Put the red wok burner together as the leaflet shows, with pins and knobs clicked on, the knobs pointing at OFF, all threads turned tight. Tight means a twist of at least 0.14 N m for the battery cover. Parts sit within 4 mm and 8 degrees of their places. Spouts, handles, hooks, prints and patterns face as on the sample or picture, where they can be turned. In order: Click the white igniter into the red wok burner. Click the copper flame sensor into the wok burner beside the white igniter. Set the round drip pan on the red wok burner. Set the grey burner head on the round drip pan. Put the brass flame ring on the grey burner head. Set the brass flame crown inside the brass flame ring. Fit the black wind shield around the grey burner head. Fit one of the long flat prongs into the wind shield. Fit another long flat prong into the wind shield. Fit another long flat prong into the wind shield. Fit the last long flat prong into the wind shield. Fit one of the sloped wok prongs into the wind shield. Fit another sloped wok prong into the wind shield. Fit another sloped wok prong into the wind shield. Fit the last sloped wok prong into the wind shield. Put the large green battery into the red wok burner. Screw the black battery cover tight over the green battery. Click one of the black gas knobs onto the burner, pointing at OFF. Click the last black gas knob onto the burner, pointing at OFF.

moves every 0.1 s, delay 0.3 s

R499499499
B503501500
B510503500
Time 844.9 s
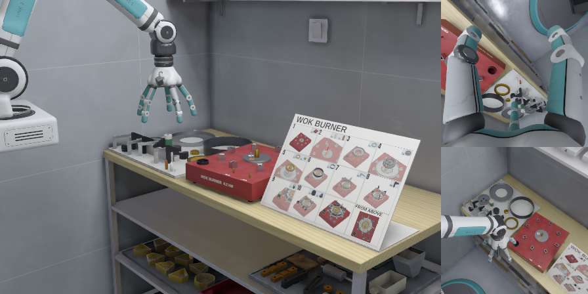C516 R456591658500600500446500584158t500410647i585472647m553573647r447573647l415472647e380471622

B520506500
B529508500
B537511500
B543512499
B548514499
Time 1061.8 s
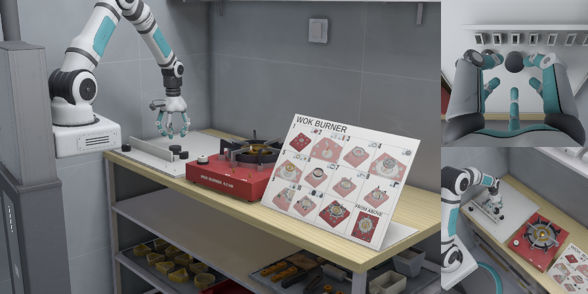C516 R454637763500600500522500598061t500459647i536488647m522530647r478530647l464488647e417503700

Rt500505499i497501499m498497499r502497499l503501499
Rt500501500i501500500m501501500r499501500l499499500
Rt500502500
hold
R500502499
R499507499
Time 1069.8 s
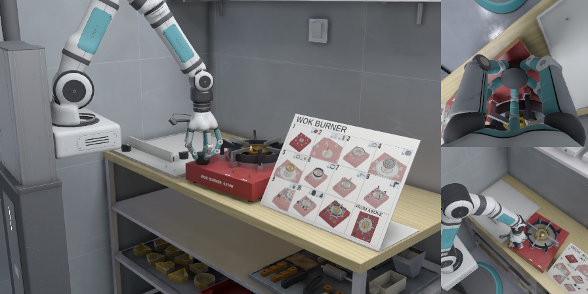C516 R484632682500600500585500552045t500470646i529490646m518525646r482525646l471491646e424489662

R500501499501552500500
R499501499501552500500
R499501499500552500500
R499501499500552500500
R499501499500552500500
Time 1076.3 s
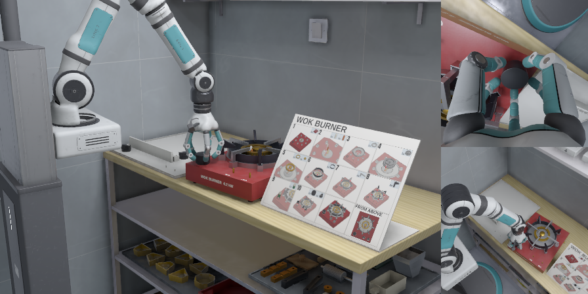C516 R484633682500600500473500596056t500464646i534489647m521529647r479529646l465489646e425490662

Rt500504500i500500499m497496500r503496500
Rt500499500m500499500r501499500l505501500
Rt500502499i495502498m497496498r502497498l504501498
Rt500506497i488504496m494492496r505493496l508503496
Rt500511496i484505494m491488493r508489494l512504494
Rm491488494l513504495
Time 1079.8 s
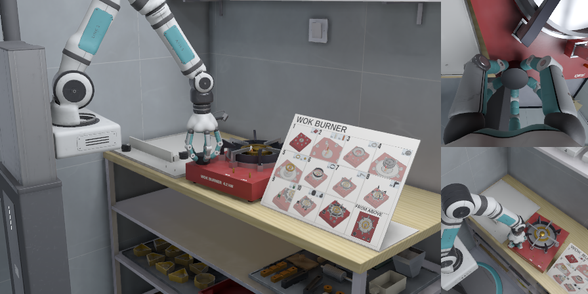C516 R484633682500600500467500406045t500469646i530491646m518525646r483525646l471491646e425490662

Rt500507497i489503496m494491496r505492496l510502496
Rt500502499i496501499m498497499r502497499l503501499
Rt500499500i501500500m501500500r500501500l500501500
Rm501500500l499500500
Rt500499500i501499500m501500500r500501500
Rt500499500m501500500l499499500
Rt500497500i503498500m502502500r498502500l497499500
Rt500497500m502503500r498503500l497498500
Rm502502499r498503499l497499500
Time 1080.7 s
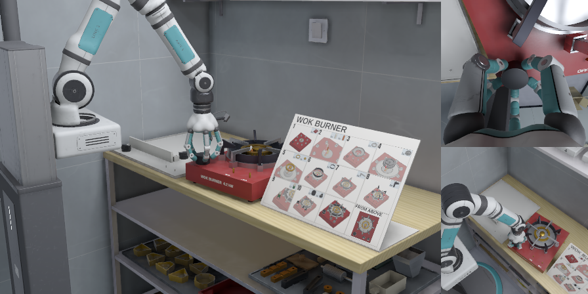C516 R484633682500600500465500406050t500467646i532490647m519527647r481527646l469491646e425490662

Ri502499500m501502500r498502500l498499500
Rt500499500
Ri501500500l499499500
R499498499t500499500
hold
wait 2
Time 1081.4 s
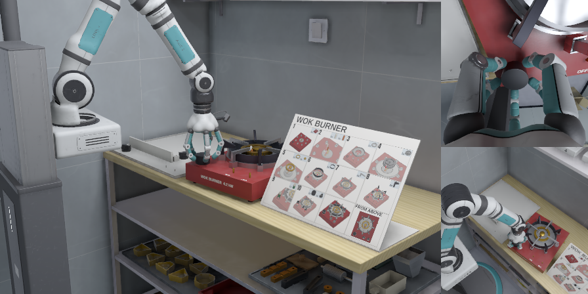C516 R484633682500600500465500406057t500464646i535488647m522530647r479530646l465489646e425490662

R499495499500489500500
R499491499500477500500
R500490499500464500500
R500491499500454500500
R500495499500449500500
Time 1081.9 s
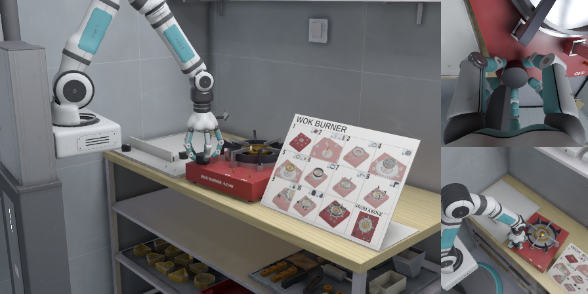C516 R484631682500600500481500402057t500463646i535489647m522530647r479530646l465489646e423489662

R499498499500448500500
R499499499500448500500
R500499499500448500500
R500499499500449500500
R499499499500449500500
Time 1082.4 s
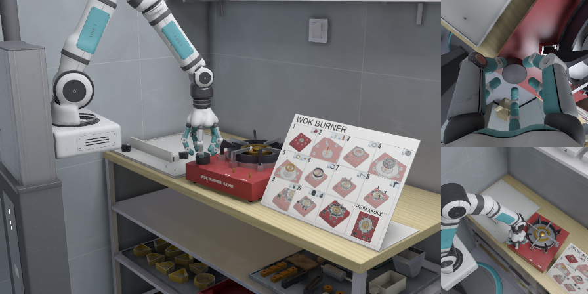C516 R484629682500600500566500425057t500463646i535489647m522530647r479530646l465489646e422488661

R499499499500448500500
R499499499500448500500
R500500499500448500500
R500500499500448500500
R499499499500449500500
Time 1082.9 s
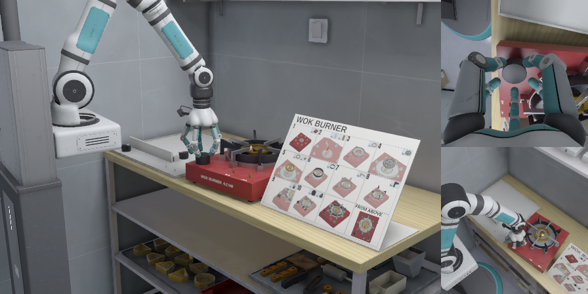C516 R484629682501600500599499512057t500463646i535489647m522530647r479530646l465489646e422488661

R499499499500449500500
R499499499500448500500
R500499499499448500500
R500499499499448500500
R499499499500448500500
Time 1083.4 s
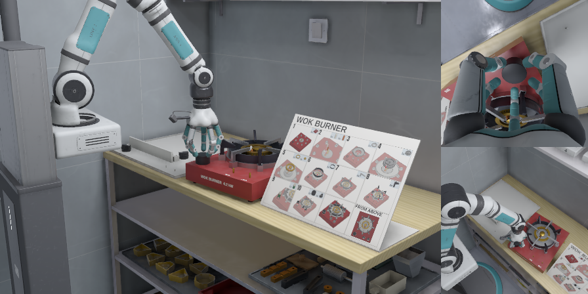C516 R484629682500600500547500588057t500463646i535489647m522530647r479530646l465489646e422488661

R499499499500448500500
R499499499500449500500
R500500500500449500500
R500500499500448500500
R499503499500448500500
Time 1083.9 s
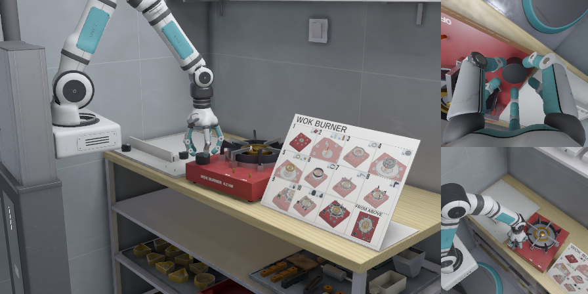C516 R484629682500600500454500589057t500463646i535489647m522530647r479530646l465489646e422488661

R499506499500450500500
R499509499500459500500
R500509499500470500500
R500506499500484500500
hold
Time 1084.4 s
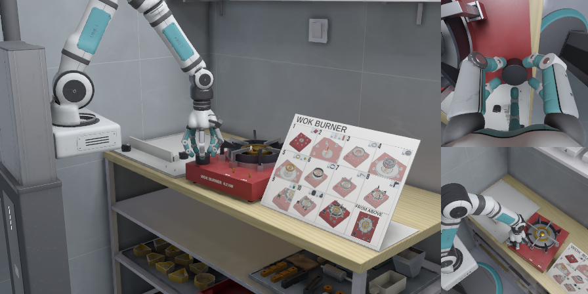C516 R484631682500600500402500519057t500463646i535489647m522530647r479530646l465489646e424489662

R499499499
hold
Rt500501500i498501500m499498500r500499500l501500500
Rt500504500i495502500m497496500r502496500l504501500
Rm497496500
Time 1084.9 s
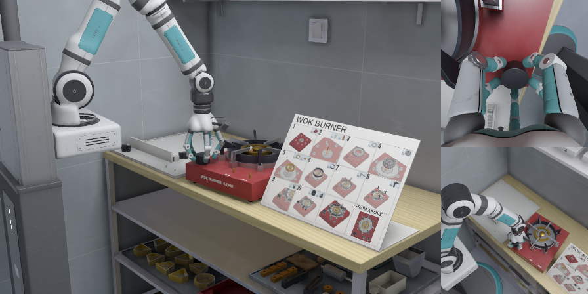C516 R484633682500600500400500504057t500463646i535489647m522530647r479530646l465489646e425490662

Rt500504500i495502500m497496500r503496500l504501500
Rt500504500i495501500m497496500r503496500l504502500
Rt500504500i499500499m499499499l504502500
Rt500499500i498501499m499498499r501499500l501500500
Rt500503499i492502497m495494497r504495498l506502498
Rt500507497i487504495m492489495r507491495l511503495
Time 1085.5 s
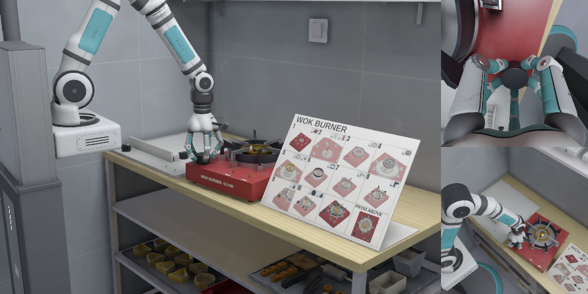C516 R484633682500600500400500505048t500468647i531490647m519526647r481526647l470490647e425490662

Rt500510496i484505494m490487494r509488494l513504494
Rr508489494l513504494
Ri486505494
Rm492488494
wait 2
R499499499501510500500
R499499499501521500500
R499499499500534500500
R499499499500543500500
R499499499500547500500
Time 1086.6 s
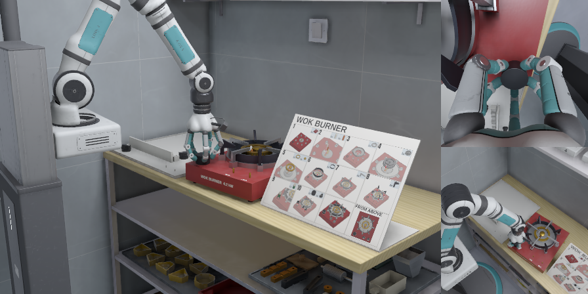C516 R484633682500600500401500515045t500469646i529491647m518524646r482525646l471491646e425490662

R499499499500549500500
R499499499500549500500
R499499499501548500500
R499499499501548500500
R499499499500549500500
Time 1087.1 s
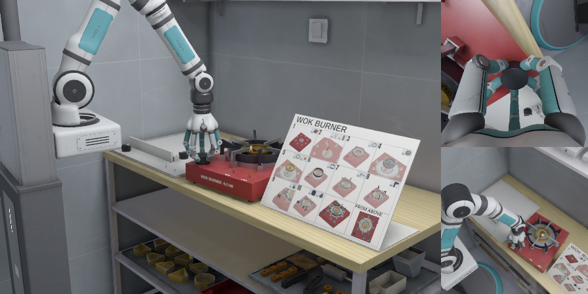C516 R484633682500600500451500587045t500469646i529490647m518524646r482525646l470490646e425490662

R499499499500549500500
R499499499500548500500
R499499499500548500500
R499499499500549500500
R499499499500549500500l514503494
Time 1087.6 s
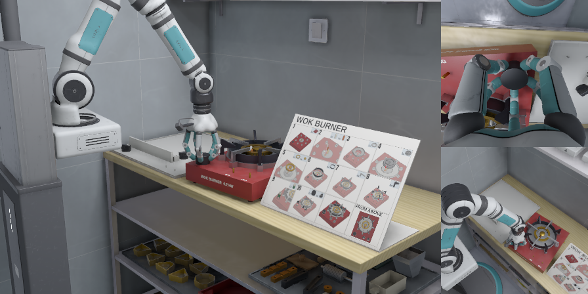C516 R484633682500600500538500593045t500469646i529491647m518525646r482525646l470491646e425490662

R499499499500548500500
R499499499500548500500
R499499499501549500500
R499499499501549500500
R499499499500547500500
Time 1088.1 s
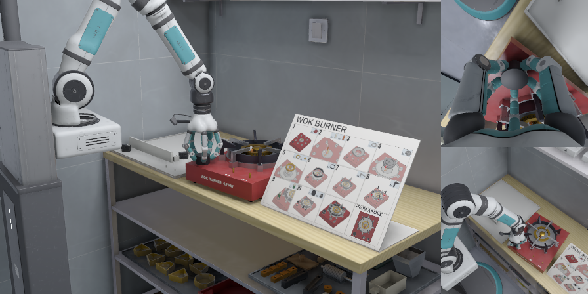C516 R484634682500600500596500528045t500469646i529491647m518525646r482525646l470490646e425490662

R499499499500538500500
R499499499500528500500
R499499499500522500500
R499499500500519500500
R499499500500517500500i487507495m490490495r506488495l513502495
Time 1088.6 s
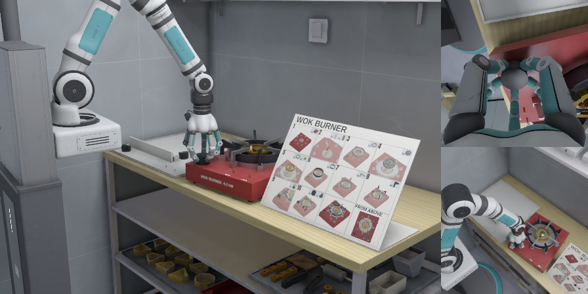C516 R484634682500600500589500454045t500469646i529490647m519524646r483525646l471491646e425490662

R499499500500517500500
R499499500500517500500
R499499499500517500500i487508494r505487495l514500495
R499499499500517500500
R499499499500517500500i488510494m488491494r503486494
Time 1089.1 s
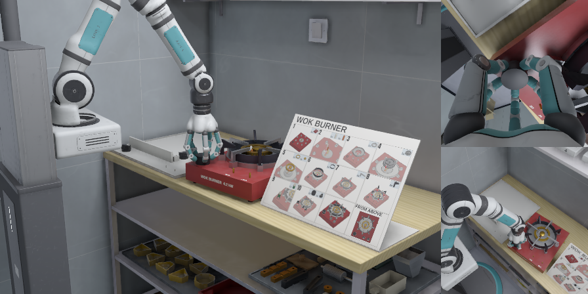C516 R484634682500600500569500428045t500469646i529490647m519524647r483526646l470491646e425490662

R499499499500518500500i489512494m486493494r502484494l514499495
R499500499500517500500i490514494m484494494r501483494
R500500499500511500500
Ri491515494m481496494r501484494l515496495
Rm481497494r501483494l516494494
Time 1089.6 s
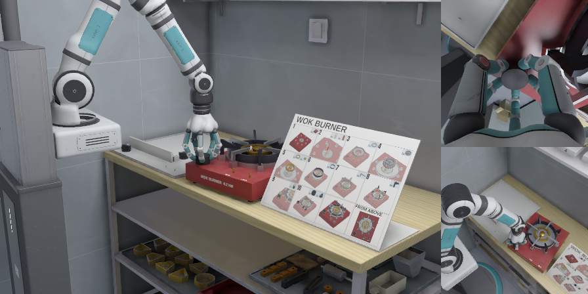C516 R484634682500600500545500411046t500470646i527487646m523521646r484527646l470493646e425490662

hold
R499499499500503500500i489508495m485494495
R499499499500509500500
R499500499500515500500
R499500500500512500500
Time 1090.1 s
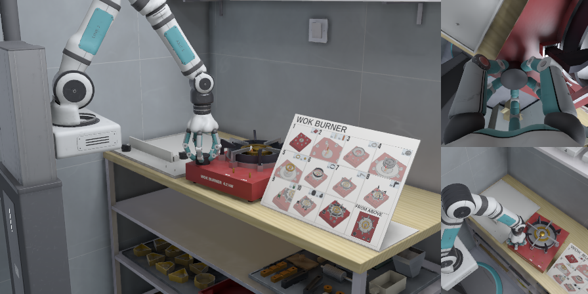C516 R484634682500600500542500409045t500469646i529493646m517525646r482525646l470492646e425490662

hold
Rm488492494l515501494
hold
Rt500507497i492506496m492494496r501488496l511502496
Rt500502499i497502499m497498499r500496499l504501499
Rt500499500i501500500m500501500r499500500l500499500
Rr499500500l499499500
Rt500499500i501500500r499500500
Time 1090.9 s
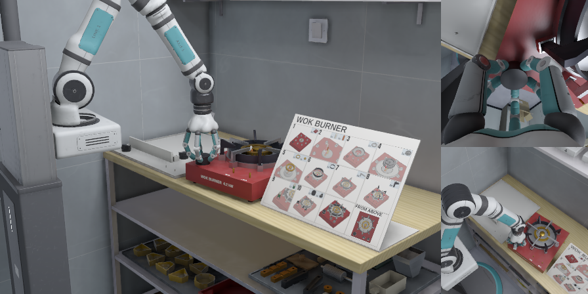C516 R484634682500600500530500405046t500469646i529491646m518525647r483526646l471488646e425490662

Rt500499500i501500500m499501500r499500500l499499500
R499499499t500497500i503499500m501503500r498501500l497499500
Rt500496500i504499500m502504500r497503500l496499500
Rt500497500l497499500
Ri503499500m502503500r498501500l498500500
Rm501501500
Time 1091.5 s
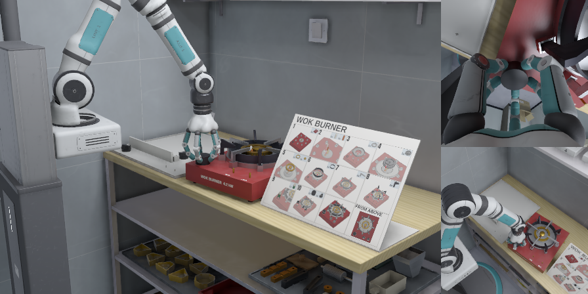C516 R484634682500600500529500404052t500466646i532490647m519528647r481528646l468487646e425490663

hold
hold
Rr501500500
R499498499
R499490499
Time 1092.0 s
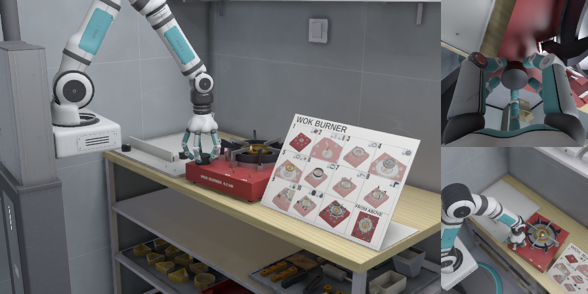C516 R484634682500600500529500404057t500464646i535489647m521530647r479530646l466486646e425490662

R499480499
R499467499
R498458502m501500500r499500500l499501500
R494459519499501500500t500499501
R488466538497501500500i501499500l499501500
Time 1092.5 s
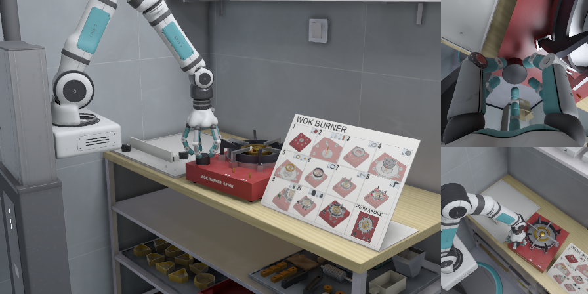C516 R484628682500600500529500404057t500464646i535489647m521530647r479530646l466486646e422488661

R483480553496502501500l499501500
R481491561496502501500t500499500
R481498564496502500500
R480500564496502500500
R480502563496503501500
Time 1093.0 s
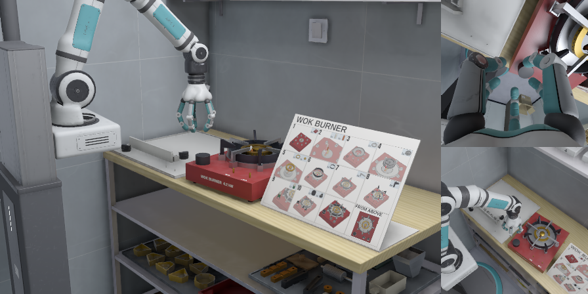C516 R477611704500600494527494404058t500463647i536488647m522530647r479530646l464488646e410485664

R480506562496503501500
R482518558496502500500
R484531550496502500500r499500500
R489539534497502500500
R494540518498502500500
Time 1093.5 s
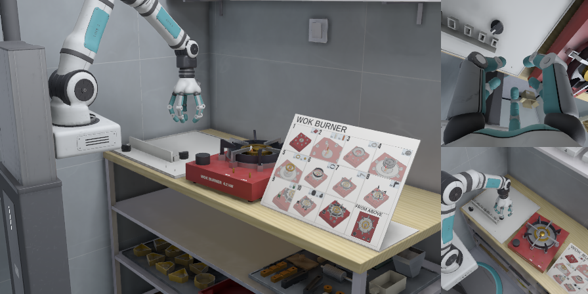C516 R467615738500599485522485404059t500462647i536488647m522530647r479530646l464488647e415492683

R498532506499501500500
R499522500
R500511499
hold
hold
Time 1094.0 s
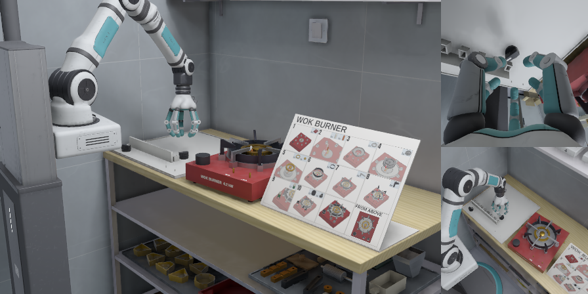C516 R464633748499598480520481404059t500462647i536488647m522530647r478530646l464488647e421503698

hold
hold
hold
R500498498
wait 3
R500505498t500504500i496501500m497496500r502498500l503501500
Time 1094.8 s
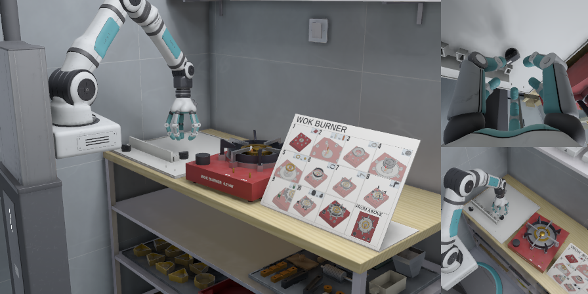C516 R464633748499598481520481404059t500462647i536488647m522530647r478530646l464488647e421503698

R500511498t500505500i495502500m496495500r503496500l504502500
R500517498t500505500i495502500l504502500
R499521499500500500500t500504500i495501500r503496500l505502500
R499523499t500505498i492502497m495493497r504494498l507502498
R500521499t500501500i498500500m500499500r501500500l501500500
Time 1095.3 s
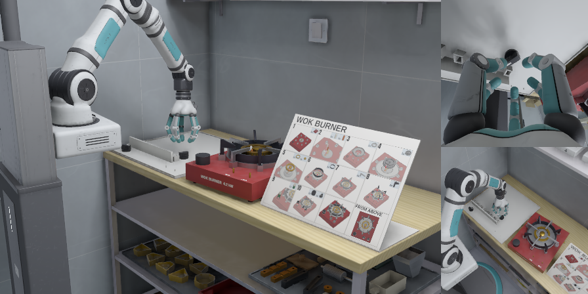C516 R464638748499598480520481404050t500467647i532490647m519526647r480527646l467490647e423505700

R500517499r501500500l501500500
R500512499t500499501m502502501r499501501
R499506498
R499501498
hold
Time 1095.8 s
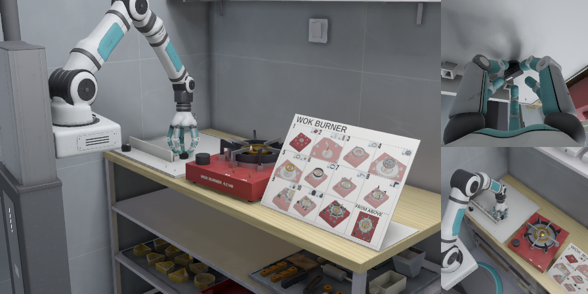C516 R464649748499598480520481404045t500469647i529490647m518524647r482525646l471491646e426511705

hold
R500499499502500500500t500502500i498501500m498498500r501499500l501500500
R500499498505500500500t500505500i495502500m497496500r503496500l504501500
R500499497507500500500t500505500m497496500
R500499497508500500500t500505500i495502500m497496500l504501500
R500499498508500499500t500505500i499500500m497496500r502496500l499500500
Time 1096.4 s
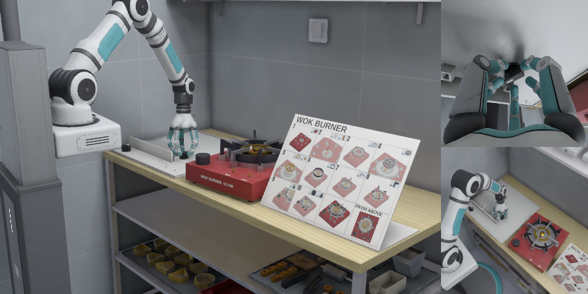C516 R464649748499598482520483404044t500470647i528491647m518524647r482524646l471491646e426510704

R499499498508500499500t500505500m497496500r503496500
R499499498507500500500t500505500m496495500
R500499497506500500500t500505500m496495500r503496500
Rt500505500m496495499r503496500
Rt500505500m496495499r503496500
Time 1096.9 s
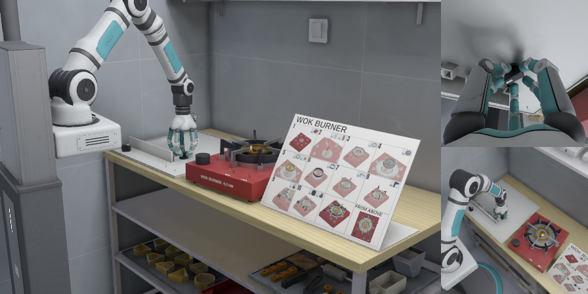C516 R464649748500600495520495402030t500477647i525492647m514519647r486519646l473491647e425507700

Rt500505500m497495500r503496500
Rt500505500m497496500r503496500
R500499499t500500499m500500499r503496500
Rt500505497i494502497m496494496r503496497l505501498
Rt500513492i483506492m489485489r509487490l516505493
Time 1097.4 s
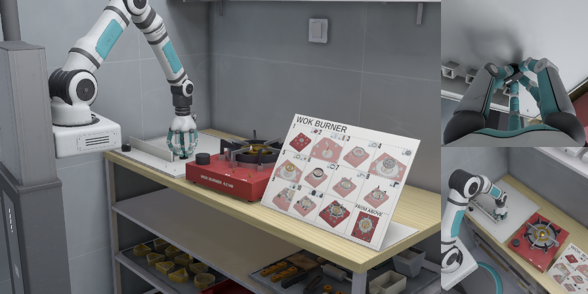C516 R464649747500600500520500402016t500484647i525492647m509513648r490513647l472491647e426506698

Rt500521488i474509485m484477482r514480482l526508486
Rt500523486i472509483m484476480r515478481l528509484
hold
Ri473507483l527508484
Rt500521486m487476480l527507484
